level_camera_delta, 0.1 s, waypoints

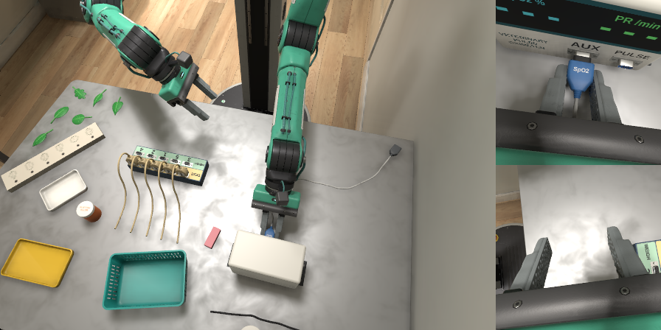R -130 639 509, 60 79 -15, -25 0 -97, 60. L 23 786 211, -17 71 -68, -97 1 24, 24. Base. Camera 810, -4 89 46, 100 4 0

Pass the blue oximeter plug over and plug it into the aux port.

R499500500500500500500 L500499495499501500476 B500500500
